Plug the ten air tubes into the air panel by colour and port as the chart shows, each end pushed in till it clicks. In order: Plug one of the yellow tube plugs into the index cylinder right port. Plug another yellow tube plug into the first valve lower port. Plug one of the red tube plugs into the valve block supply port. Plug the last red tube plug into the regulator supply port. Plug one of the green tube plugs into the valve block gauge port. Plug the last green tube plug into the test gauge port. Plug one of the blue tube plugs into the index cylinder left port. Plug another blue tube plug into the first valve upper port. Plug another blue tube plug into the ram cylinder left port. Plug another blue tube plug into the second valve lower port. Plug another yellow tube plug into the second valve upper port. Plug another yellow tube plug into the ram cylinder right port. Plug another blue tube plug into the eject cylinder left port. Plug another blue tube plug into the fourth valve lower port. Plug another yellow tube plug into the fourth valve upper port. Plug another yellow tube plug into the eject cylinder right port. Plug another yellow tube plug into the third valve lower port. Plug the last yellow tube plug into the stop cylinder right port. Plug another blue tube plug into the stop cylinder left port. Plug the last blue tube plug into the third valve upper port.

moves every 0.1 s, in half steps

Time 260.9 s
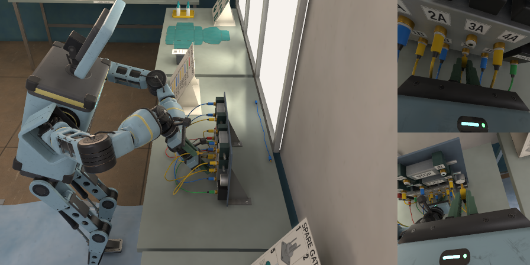C538 R499731522564577500500500400012e429674455 L516789559564577500501499400012e456711622

L512500500
hold
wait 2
L520498504500502496500e502498496
L530496506500502494500e502498494
L538496510500500494500
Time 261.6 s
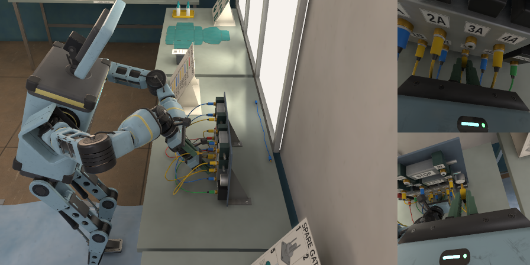C538 R499731522564577500500500400012e429675455 L517789559564577500500500400012e456710622

L546494512500500492500
L548492512
L548492514502498490500
L550490514
L546492514
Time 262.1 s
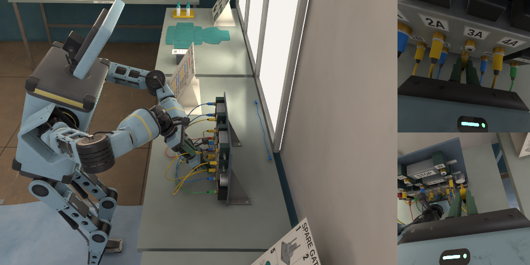C538 R498730522565576500500500400012e428674455 L518789559563577499500500400012e456711622

L526496508500498492500
L504502500500498496500
L500502498
hold
L500502500
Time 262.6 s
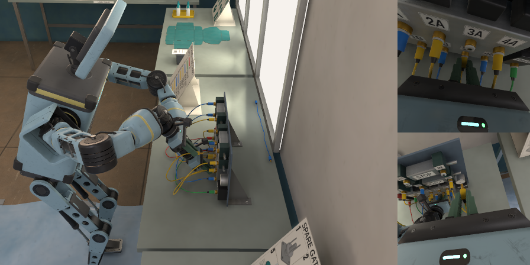C538 R500731522564577500500500400012e429674455 L518789559564577500500500400012e456711622

hold
hold
L500502500500500500514
hold
hold
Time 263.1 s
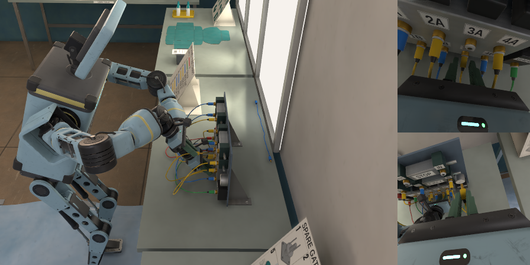C538 R500731522564577500500500400012e429675455 L518789559564577500500500400026e456711622

hold
R502500496 L498498500
R506500480 L492490500e502484500
R512500458 L482478498
R517498434500498500500 L470462494
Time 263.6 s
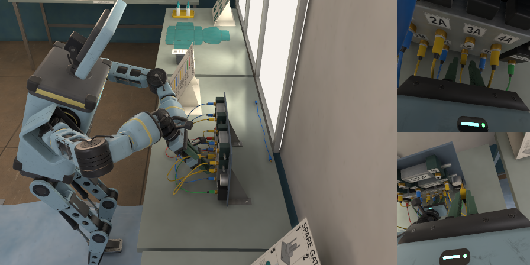C538 R502731516564577501500500400012e426676452 L515786559564577500500500400026e457708622

R523500420e460520462 L458448486
R527500410e460518466 L450438470
R525498420498500500500e466516472 L444432457
R510500484e498498500 L438428467
R493502558 L436422487
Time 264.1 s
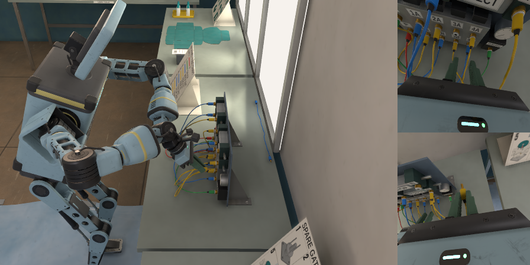C538 R507731502564577501501500400012e419680445 L500768551564577500500500400026e456697621

R485498600 L442418515e496434522
R481498606 L448422536e496432540
R481500600 L457442558e499444558
R483504596 L465472574500498502500
R491510588 L475508570
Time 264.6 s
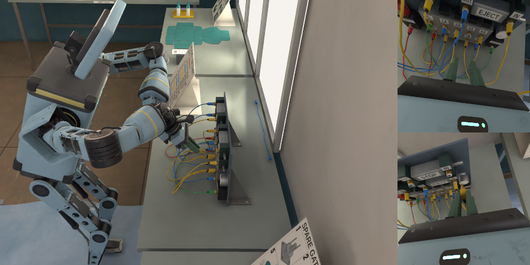C538 R502731529564577500501499400012e432673459 L487753564564576500501500400026e456682633

R503520576 L481538556
R518534544 L484546538
R528536514 L490532524
R524528500e512508512 L494516512
R514518500e506504506 L498506504
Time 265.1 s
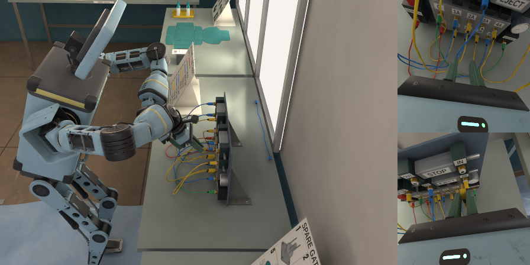C538 R506739537564577500501499400012e441675469 L484761572564577500501500400026e457686640

hold
hold
hold
R500500498
hold
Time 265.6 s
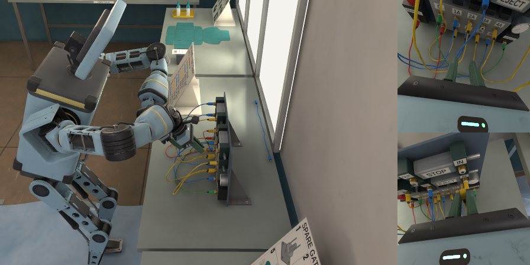C538 R507739537564577500501499400012e441676469 L484762572564577501501500400026e457686641

hold
hold
hold
hold
hold
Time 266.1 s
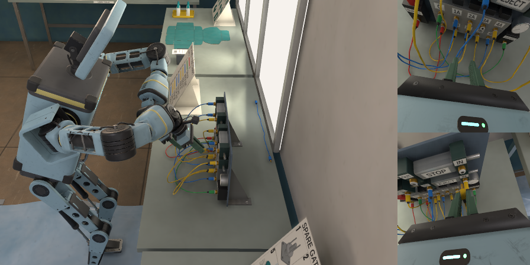C538 R507739537564577500501499400012e441676469 L484762572564577501501500400026e457686641

hold
hold
R502500500
R512500496
R520498492
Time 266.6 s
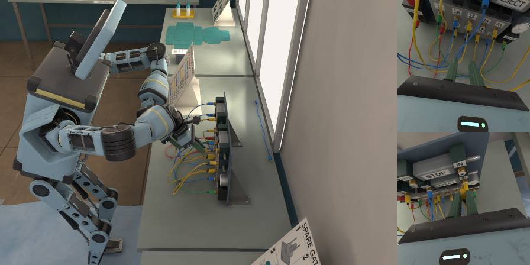C538 R508739537564577500501499400012e441676469 L484762572564577501501500400026e457686641

R522498492
R520498494
R516500498
R512500500
R512500500
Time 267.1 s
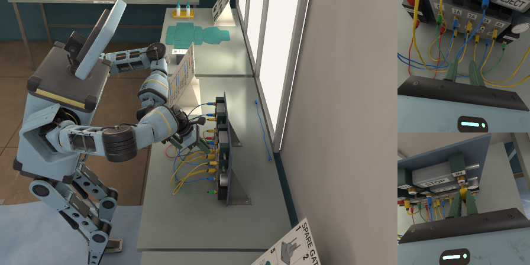C538 R513739535564577500501499400012e442677470 L484762572564577501501500400026e457686641

R512500500
R514500500
R514500502
R514500500
hold
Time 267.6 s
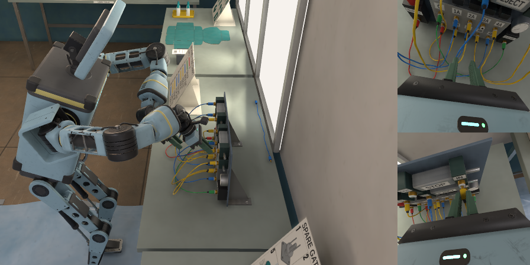C538 R515739535564577500501499400012e443677471 L484762572564577501501500400026e457686641

hold
hold
R514498500500500496500
R522498498500500494500e502498504
R530496496e502498504
R534494496500500492500e504504504
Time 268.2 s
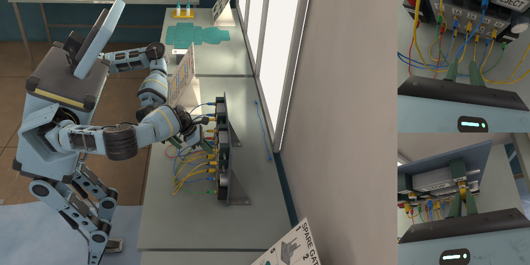C538 R516739535564577500501499400012e443677471 L484761572564577501501500400026e457686640

R536494496e504504504
R538492494500500490500e502502502
R534492494e502502502
R530494494e500500500
R514496498500502494500
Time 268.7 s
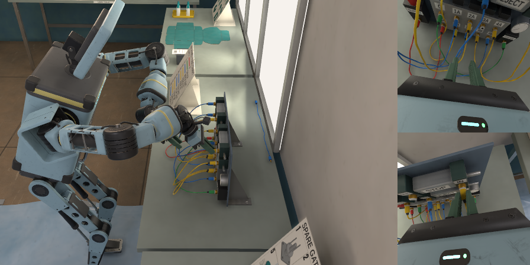C538 R517739535564577501502499400012e444677472 L483761572564577501501500400026e457686640

R498500500500502498500
R494500500
hold
hold
L498498500
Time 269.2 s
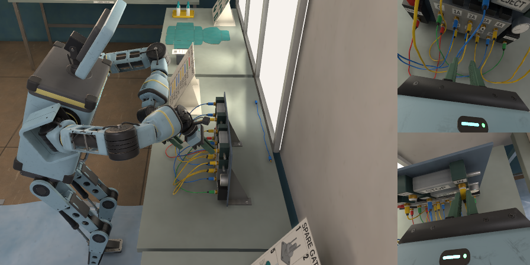C538 R517739535564576500501499400012e443677471 L485762572564577501501500400026e457686641

R498500500
hold
hold
hold
R500500500
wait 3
R500500500500500500514 L500500500500500500511
hold
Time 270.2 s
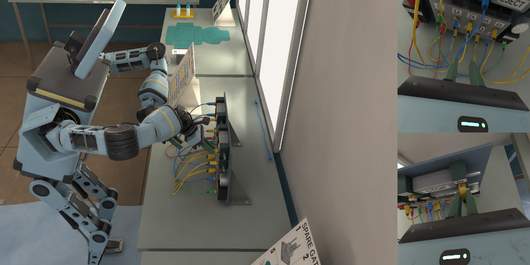C538 R517739535565576500501499400012e443677471 L484762572564577501501500400026e457686640

hold
hold
hold
R492494500 L500490506500496500500
R482484500 L498476514500492500500
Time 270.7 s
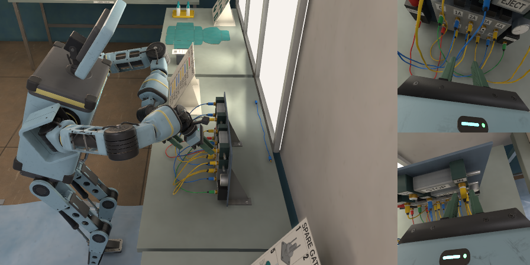C538 R516739535564576500501499400026e443677471 L484761572564577501502500400037e457685641

R470466500 L496458524500486500500
R460452500500502500500 L494446534500482500500
R464452502500512500500 L494440540500478500500e488462518
R476462502500526500500 L494442544500474500500e486458516
R490474502500534502500 L494452548500472500500e490470520
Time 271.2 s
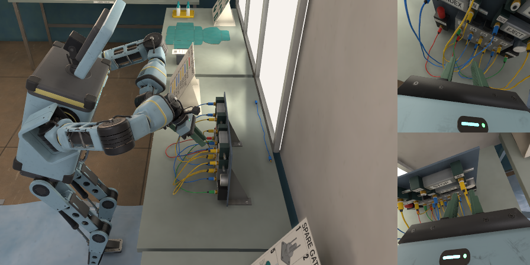C538 R508727535564576492488499401026e440670471 L482745583563577514522500403037e454676646

R500482502502536502500 L492466548500472500500e494484518
R504488502502536500500 L492482548500472500500e496492516
R502486502500536500500 L492490546500472498500e496492514
R500490502500536500500 L492500548502472500500e498498512
R502488504500536500500 L492500548502472500500e498498514
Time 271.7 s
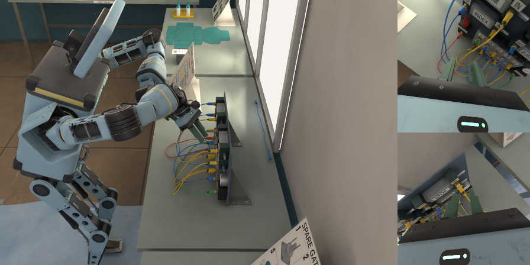C538 R508724536558577471455500411026e444666482 L480742596557577530547500412037e453674651

R502488502500536500500 L492500546500472500500e498500516
R500488502500536502500e506496524 L490500546500472500500e496500518
R500488502500536502500e510494544 L490500546500472500500
R500488502498536500500 L490500546500472500500
R500486504498536500500 L490500548500472500500
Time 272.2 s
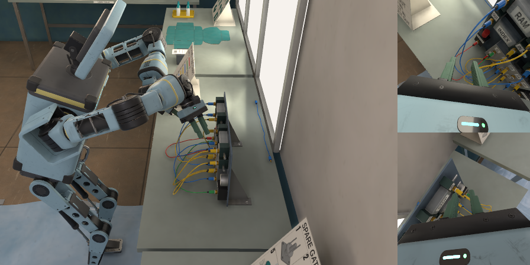C538 R509720536544577453428499431026e448665494 L477742608547577544569500427037e452674656

R498486504500536500500 L490498546500472500500e492490516
R498488504500536500500 L490500546500472500500e486472512
R500488502500536500500 L490500544500474500500e486474512
R498490504500536500500 L488502544500474500500
R498486506500534500500e504496546 L490498546500472500500
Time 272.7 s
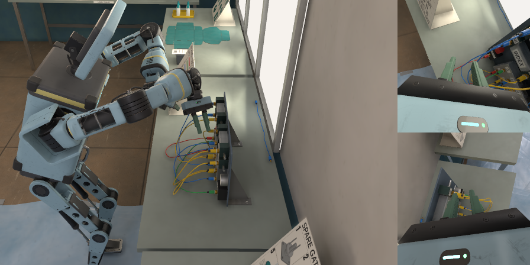C538 R508717537526577441409500459026e450666506 L474742621534576554585499447037e449670661

R498490506500532500500e500492546 L490500542500474500500
R500490504500528500500e498494540 L492500536500478500500e492494516
R500494502500522500500 L492502528500482500500e492490508
R500492502500516500500 L496498520500486500500e492486504
R498496500502510500500 L498500512e494488500
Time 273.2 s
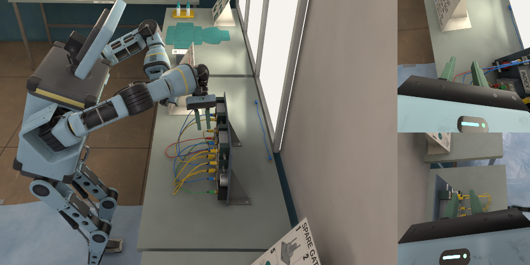C538 R508714538512577437402499480026e450665515 L473742629524577560593500463037e447669665

R500500500
hold
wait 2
B501501500
B503504500
B506507500
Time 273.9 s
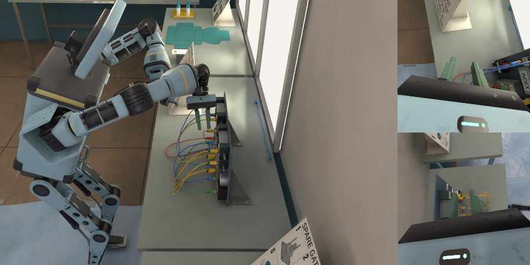C538 R509714538512577438402500481026e451665516 L473742629524576560593500463037e447668666

B509511500
B512515500
B515518500
L500500502 B518521500
B520524500
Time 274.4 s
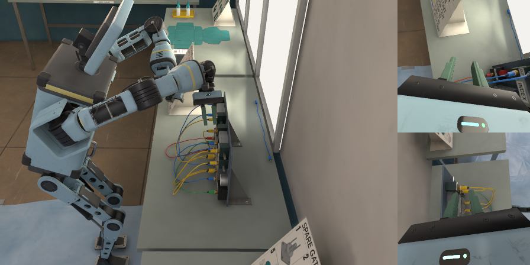C538 R516714547512577438402500481026e458665524 L480742638524577560593500463037e454668674

B522527500
B524529500
B526532500
B528534501
B529535501
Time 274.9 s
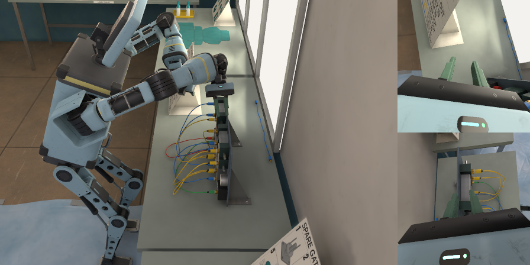C538 R529714564512577438402500481026e472665541 L493742655524577560593500463037e467668691

B530536500
B531538500
B532539500
B532539500
B532539500
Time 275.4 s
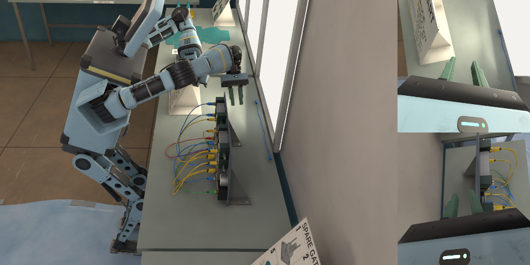C538 R546715585512577437402500480026e488665562 L510742676524577559593500463037e484668712

B532538500
B531537500
B530536500
B529536500
B528534500
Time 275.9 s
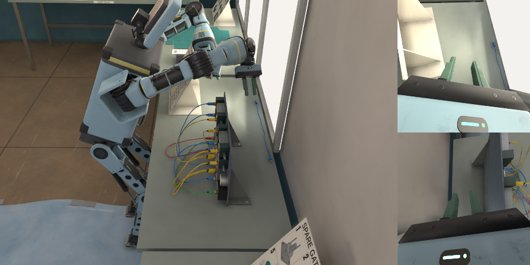C538 R562715603512577437402500480026e505665582 L525742694524577560593500463037e501668732

B526532500
B524529501
R498500498 B522526501
B520524500
B517521500
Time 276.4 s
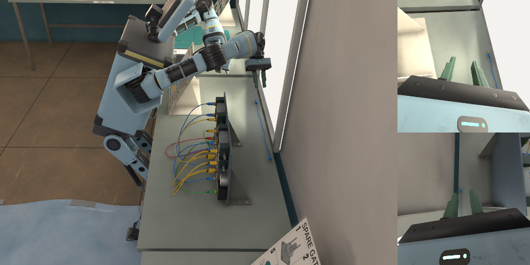C538 R575715620512577437402500480026e518665598 L539742711524577560593500463037e513668748

B514518500
B512514500
B509511500
B506507500
B503504500
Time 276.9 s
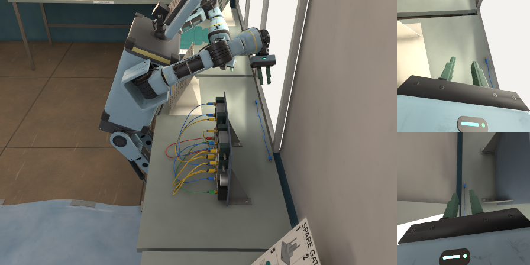C538 R582715628512577437402500480026e524665605 L546742719524577559593500463037e519668755

hold
hold
hold
hold
hold
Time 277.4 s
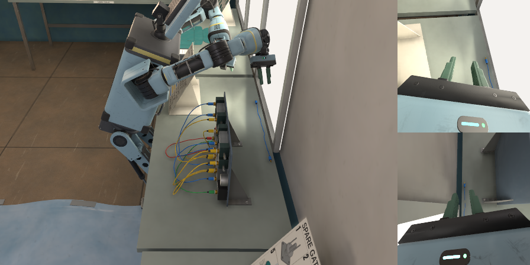C538 R582715628512577438402500480026e524665605 L546742719524577560593500463037e519668756

L518512500
L538528498
L556542496
L570550494
L578556494
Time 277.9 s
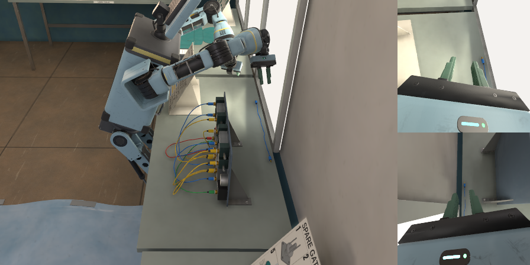C538 R582715628512577438402500480026e524665605 L557750719524577560593500463037e524674752

L582560493e524544462
L584560493
L586560493
L584564495
L582562496
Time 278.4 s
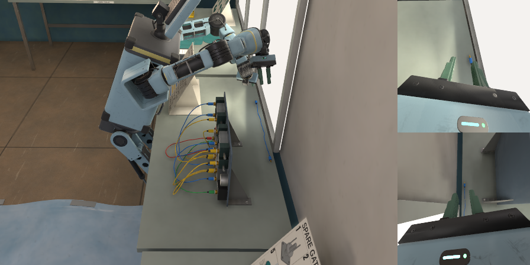C538 R582715628512577438402500480026e524665605 L580767717523577560593500463037e530689742

L568566500
L550572506e508574476
L528568512
L512556514500502500500
L506536510
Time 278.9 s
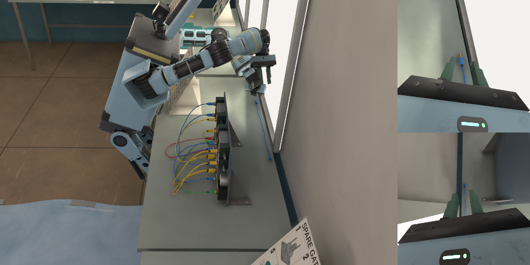C538 R582715629512577437402500480026e524665605 L591784719524577560593500463037e531705736

L502524506
L502510502
L500504502
hold
hold
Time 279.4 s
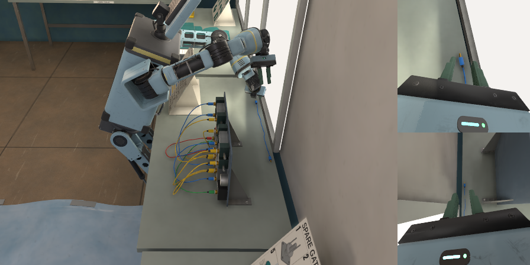C538 R582715628512577438402500480026e524665605 L591787720524577559593500463037e531708736

hold
L504518506
L506536512
L506544514502498500500
L506542512e494540494
